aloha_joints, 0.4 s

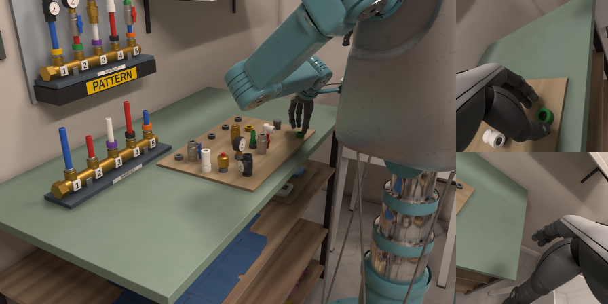R joints 17 39 3 144 39 -110 31, 378 -293 261, 0 0 -100, 100 0 0, 96, tips 15 -12 123, 21 106 124, 4 106 125. L joints 50 14 -88 100 12 -71 67, 393 -44 43, 0 0 -100, -91 42 0, 37, tips 15 -20 125, 21 -73 126, 4 -73 126. Torso joints 376. Base. Camera -410 901 529, 70 -57 -42, -64 -77 -1
[0.873, 0.253, -1.538, 1.744, 0.217, -1.245, 1.166, 0.39, 0.015, -0.020, 0.125, 0.021, -0.073, 0.126, 0.004, -0.073, 0.126, 0.290, 0.674, 0.049, 2.508, 0.673, -1.917, 0.535, 1.00, 0.015, -0.012, 0.123, 0.021, 0.106, 0.124, 0.004, 0.106, 0.125, 0.376, 0.000, 0.000, 0.000]

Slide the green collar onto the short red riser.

[0.844, 0.249, -1.549, 1.693, 0.183, -1.189, 1.169, 0.25, 0.015, -0.026, 0.125, 0.021, -0.066, 0.126, 0.004, -0.067, 0.126, 0.289, 0.674, 0.050, 2.508, 0.673, -1.917, 0.535, 1.00, 0.015, -0.012, 0.123, 0.021, 0.106, 0.124, 0.004, 0.106, 0.125, 0.376, 0.000, 0.000, 0.000]
